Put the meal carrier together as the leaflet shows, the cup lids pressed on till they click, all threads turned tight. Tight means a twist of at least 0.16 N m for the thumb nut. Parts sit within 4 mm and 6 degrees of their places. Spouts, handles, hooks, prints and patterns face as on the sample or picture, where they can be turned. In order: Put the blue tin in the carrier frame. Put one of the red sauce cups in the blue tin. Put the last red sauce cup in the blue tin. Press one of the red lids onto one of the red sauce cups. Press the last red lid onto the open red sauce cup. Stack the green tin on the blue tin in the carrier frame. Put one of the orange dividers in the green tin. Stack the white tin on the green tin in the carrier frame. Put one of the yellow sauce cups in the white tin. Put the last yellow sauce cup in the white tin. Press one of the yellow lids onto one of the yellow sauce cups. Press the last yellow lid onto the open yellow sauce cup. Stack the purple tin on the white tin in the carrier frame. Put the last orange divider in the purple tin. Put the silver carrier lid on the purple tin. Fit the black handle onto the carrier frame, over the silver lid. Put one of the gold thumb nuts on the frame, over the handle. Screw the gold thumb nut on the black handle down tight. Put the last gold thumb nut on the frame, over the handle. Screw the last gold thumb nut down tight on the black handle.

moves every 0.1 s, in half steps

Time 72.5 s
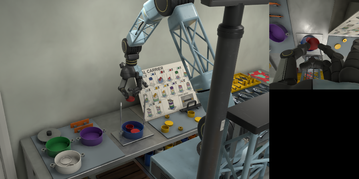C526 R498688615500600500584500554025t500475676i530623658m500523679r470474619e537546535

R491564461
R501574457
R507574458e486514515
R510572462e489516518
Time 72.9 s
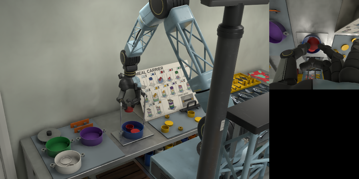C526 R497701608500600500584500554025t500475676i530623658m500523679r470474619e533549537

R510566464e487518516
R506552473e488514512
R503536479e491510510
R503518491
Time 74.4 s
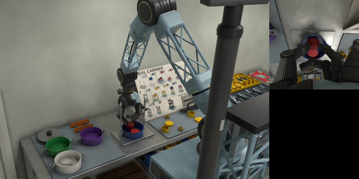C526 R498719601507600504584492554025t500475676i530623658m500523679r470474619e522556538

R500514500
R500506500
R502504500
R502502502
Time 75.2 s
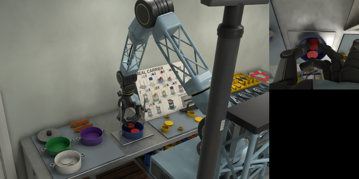C526 R499722602507600504584492554025t500475676i530623658m500523679r470474619e521558540

R502502502495500507500
R502504502495500507500
R502502500497500507500
hold
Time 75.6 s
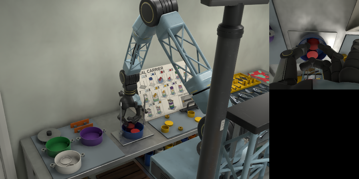C526 R499723602503600501584497554025t500475676i530623658m500523679r470474619e526558543

R500500500498500502500
hold
hold
hold
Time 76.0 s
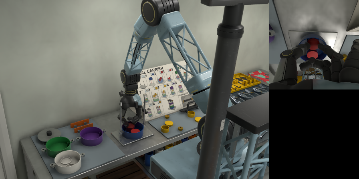C526 R499723602502600500584498554025t500475676i530623658m500523679r470474619e527558544

hold
R500502500
R500504500
R500506498
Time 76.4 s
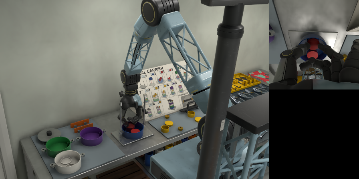C526 R499723602502600500584498554025t500475676i530623658m500523679r470474619e526558544

R500508500
R500512500t500500499m500497499
R500516500m500495498
R500518498t500501500m500493497
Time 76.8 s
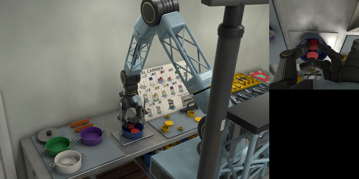C526 R499724602502600501584498554025t500474675i530623658m500523678r470474619e526558545

R500520498m500491497
Rt500503501m500490497
Rt500505501m500488497
R500512498
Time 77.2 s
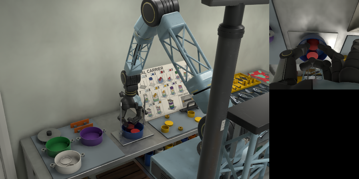C526 R499724602501600501584499554025t500474676i530623658m500522678r470474619e526558545

R500506498
R500502498
R500496498
hold
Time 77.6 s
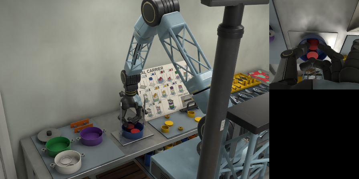C526 R499723602501600500584499554024t500474678i530623658m500521678r470474619e527558544

Rt500502498m500499500
Rt500504496m500499500
Rt500505494m500498500
Rt500506494m500496499
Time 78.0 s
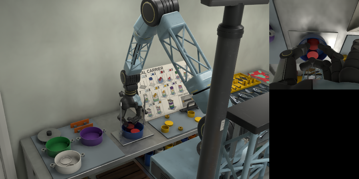C526 R499723602502600500584498554025t500475675i530623658m500523679r470474619e526558544

Rm500493498
Rt500499497m500498498
Rt500495499m500499498
Rt500491501m500500498
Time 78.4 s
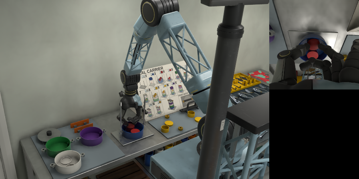C526 R499723602502600500584498554026t500474672i530623658m500523678r470474619e526558544

Rt500491504m500502500
Rt500496504m500503501
hold
hold
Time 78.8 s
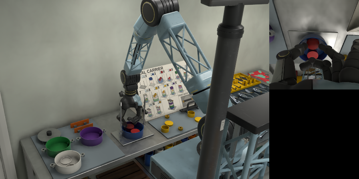C526 R499723602502600500584498554036t500467676i530623658m500525678r470474619e526558544

Rm500501500
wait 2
R498480502
R497460507
R486444523
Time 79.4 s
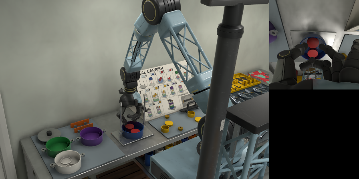C526 R499718602502600501584498554036t500467676i530623658m500526678r470474619e527556542

R474444537
R457450546
R448456539500498500500
R439470512500488500500
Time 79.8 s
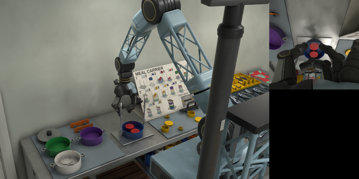C526 R490708610502600500584498555036t500467676i530623658m500526678r470474619e527555541

R431484485500474500500
R420496457500466500500
R409502440500462500500e476504480
R403504431500460502500
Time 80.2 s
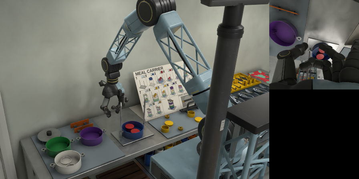C526 R473707601502600501569498573036t500467676i530623658m500526678r470474619e522556537

R403504431500460502500
R405504431498460502500
R405506431498460500500
R405506433498460500500
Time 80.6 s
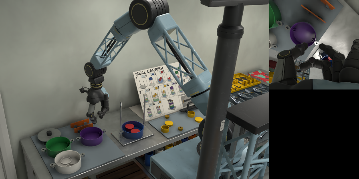C526 R454708588501600501546499589036t500467676i530623658m500526678r470474619e516558533

R403504431500460502500
R403504431500460502500
R405506431498460502500
R405506433498460500500
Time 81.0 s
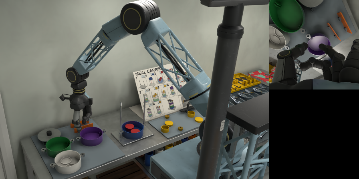C526 R435709574501600500519500598036t500467676i530623658m500526678r470474619e508562529

R405506433498462502500
R406508435500476502500
R410512438500490502500
R426514448500498500500
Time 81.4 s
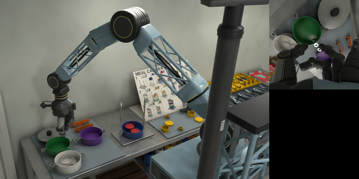C526 R416711561500600500504500600036t500467676i530623658m500526678r470474619e499568524

R443514461
R466516477
R482522489
R495518497
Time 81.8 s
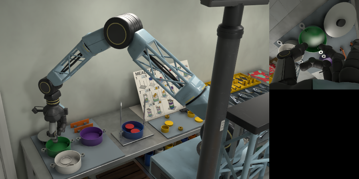C526 R410715556501600500504500600036t500467676i530623658m500526678r470474619e493573522

hold
hold
hold
hold
Rt500474500m500514501
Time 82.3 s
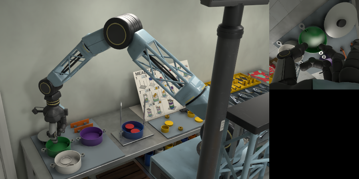C526 R410715556500600500504500600037t500466676i530623658m500527679r470474619e492573522

Rt500470501m500519503
Rt500472500m500519503
Rt500481500m500520501
Rt500486500m500520500
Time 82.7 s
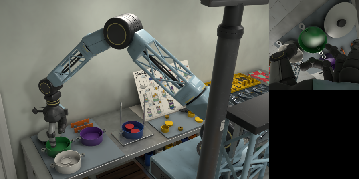C526 R410715556500600500504500600094t500435677i530623658m500552682r470474619e493573522

Rt500488500m500520499
Rt500489500m500520498
Rt500490500m500519497
Rt500490499
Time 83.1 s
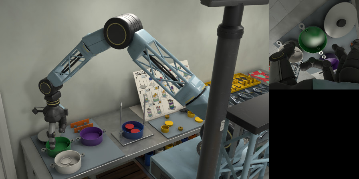C526 R410715556500600500504500600131t500422677i530623658m500577679r470474619e493573522

Rt500490498
hold
hold
Rt500498500
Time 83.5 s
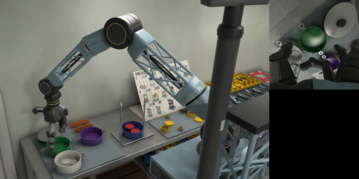C526 R410715556500600500504500600143t500414675i530623658m500580678r470474619e493573522

R500506500t500500501e501502508
R502518498t500501501
R502534498t500501500
R503548495500498500500
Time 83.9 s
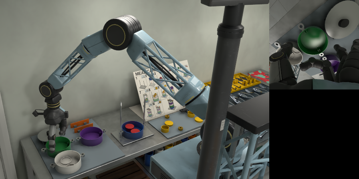C526 R410720556500600500504500600142t500415676i530623658m500580678r470474619e492575523

R501550496t500501500
R502540498
R502524500
R502510500
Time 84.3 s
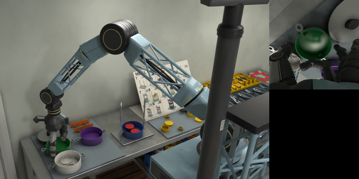C526 R410727555500600500503500600142t500415676i530623658m500580678r470474619e489579524

hold
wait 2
Rt500512501m500491501
hold
Rt500512500m500492501
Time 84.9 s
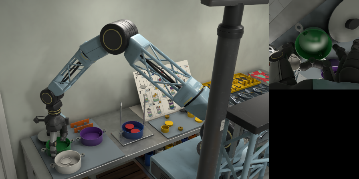C526 R410727555500600500503500600128t500423677i530623658m500574679r470474619e489580524

Rt500510499m500493500
Rm500494499
Rt500509498m500494499
Rt500510498m500494499
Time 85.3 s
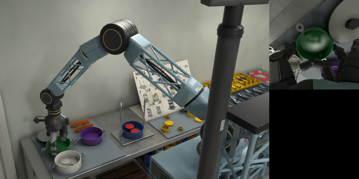C526 R410727555500600500503500600114t500431676i530623658m500569678r470474619e489580524

Rt500511498m500491500
Rt500508500m500487501
Rt500505502
Rt500502504
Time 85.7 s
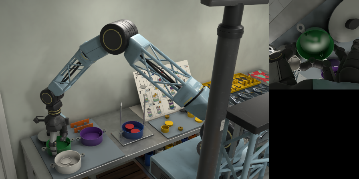C526 R410727555500600500503500600113t500434674i530623658m500570678r470474619e489580524

Rt500505505
hold
hold
R500484502
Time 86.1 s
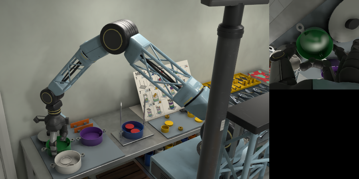C526 R410727555500600500503500600114t500431678i530623658m500568678r470474619e489580524

R502464502
R511436502
R525418504
R548416510
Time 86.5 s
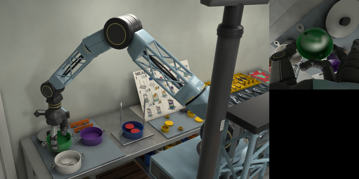C526 R412717556500600500503500600114t500431678i530623658m500568678r470474619e494572522

R569422515
R586430518
R590432519
R590434519
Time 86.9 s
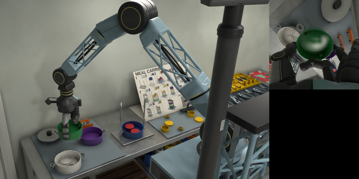C526 R428702559499600501503499600114t500431678i530623658m500568678r470474619e507558521

R590434519
R589434521
R589434525
R588434530
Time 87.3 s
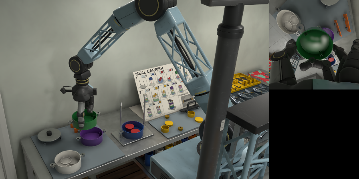C526 R446689563499600501503499600114t500431678i530623658m500568678r470474619e523546519

R589436532
R587436534
R585436536
R585436536498498498500
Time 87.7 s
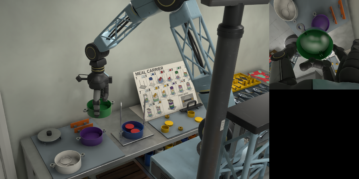C526 R463676570499600501503499600114t500431678i530623658m500568678r470474619e537537515

R588438538
R591450544
R592462549
R592480553
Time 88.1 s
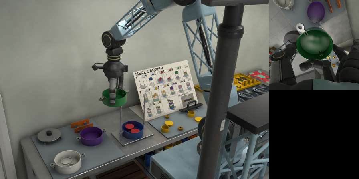C526 R481666579500600500502500600114t500431678i530623658m500568678r470474619e550532512

R593496555
R582506553
R569510547
R551508536
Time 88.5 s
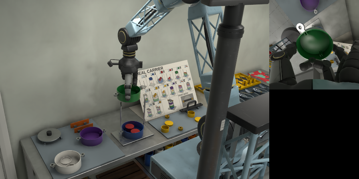C526 R498666589500600500502500600114t500431678i530623658m500568678r470474619e555531514

R537506524
R518502513
hold
R500498500
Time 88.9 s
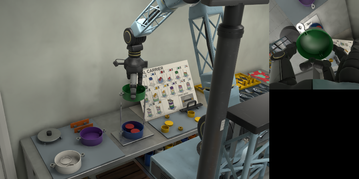C526 R503667593500600500503500600114t500431678i530623658m500568678r470474619e556531516

hold
hold
hold
hold
R497508509498500500500
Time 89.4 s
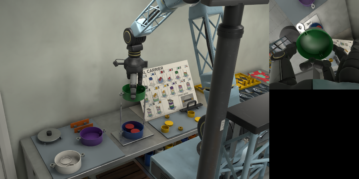C526 R503667593500600500503500600114t500431678i530623658m500568678r470474619e556531516

R496520515496500499500
R496536515
R497544509498500498500e488518537
R500540502e491514530
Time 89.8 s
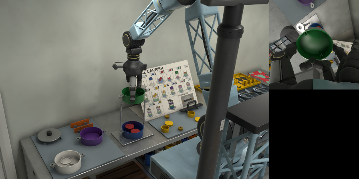C526 R502673595501600497502503600114t500431678i530623658m500568678r470474619e553534521

R502532502
R500520500
R500512498
R500508500
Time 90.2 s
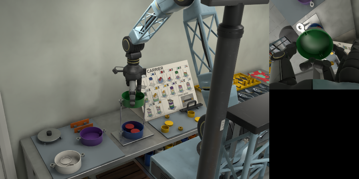C526 R502678595501600497503503600114t500431678i530623658m500568678r470474619e552535524

R502508500
R500508500
R500506500
R500504500
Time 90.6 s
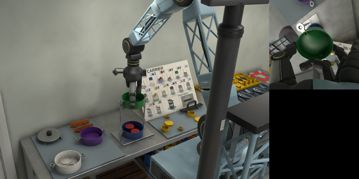C526 R502680595501600497503503600114t500431678i530623658m500568678r470474619e551536525

hold
hold
hold
R500514500
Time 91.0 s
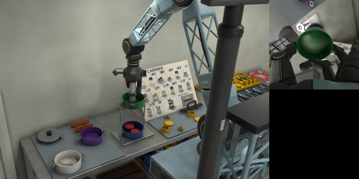C526 R502681595501600497503503600114t500431678i530623658m500568678r470474619e551536525

R500530500
R500552500
R500564500
R502574498
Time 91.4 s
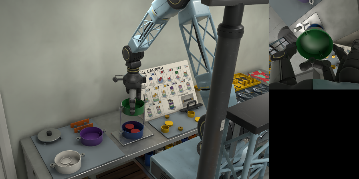C526 R502692595501600497503503600114t500431678i530623658m500568678r470474619e548539530

R500576500
R500576500
R500574500
R500568498
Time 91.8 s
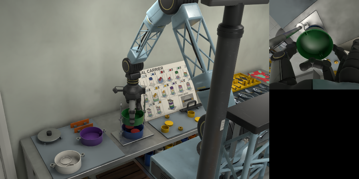C526 R502707595502600497503503600114t500431678i530623658m500568678r470474619e542546538

R502558498
R502540500
R500524500
R500514500
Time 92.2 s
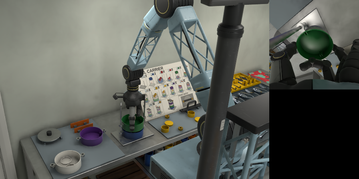C526 R502715595501600497503503600114t500431678i530623658m500568678r470474619e539550543

R500510500
R500506500
hold
hold
Rt500486498m500508500
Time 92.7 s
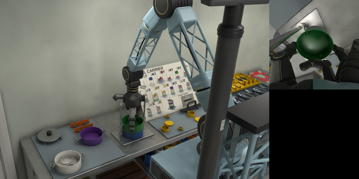C526 R502716595501600498503502600114t500431678i530623658m500569678r470474619e538551544

Rt500481496m500510500
Rt500477493m500511499
Rt500485496m500508499
Rt500497500m500502500
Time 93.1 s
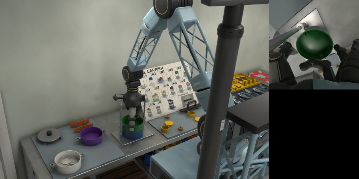C526 R502716595501600497503502600148t500409673i530623658m500580678r470474619e538551544

Rt500505502
Rt500508502m500498501
Rt500508502
Rt500506501m500499500
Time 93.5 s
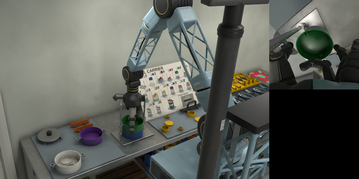C526 R502716595501600497503503600139t500417676i530623658m500579678r470474619e538551544

Rt500505500
Rt500503500
Rt500501500
hold
R500494500t500499500
R500484500
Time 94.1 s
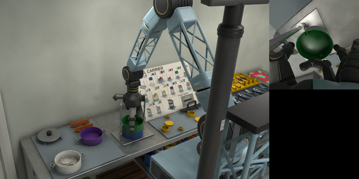C526 R502716595501600497503503600135t500420676i530623658m500579678r470474619e538551544

R500470500
R500460500
R500460502
R500466500
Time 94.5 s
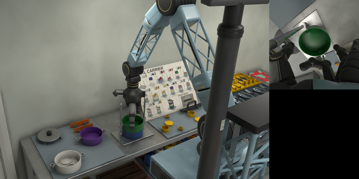C526 R502709595501600498503502600136t500420676i530623658m500579678r470474619e541547540

R500478500
R500490500
hold
hold
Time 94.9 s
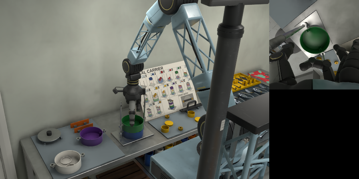C526 R502706595501600498503502600136t500420676i530623658m500579678r470474619e542546539

hold
Rt500512500i500495504m500492500r500502509
Rt500532503i500485511m500480503r500507512
Rt500534503i500483513m500480503r500507513
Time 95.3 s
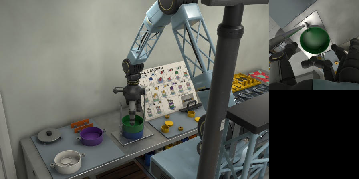C526 R502706595501600497503503600105t500438678i530614666m500566680r470478629e542546539

Rt500531501i500482512m500480502r500508513
Rt500528499i500481510m500480500r500509512
Rt500526498i500481510m500480499r500510512
Rt500524497i500480508m500482498r500511511
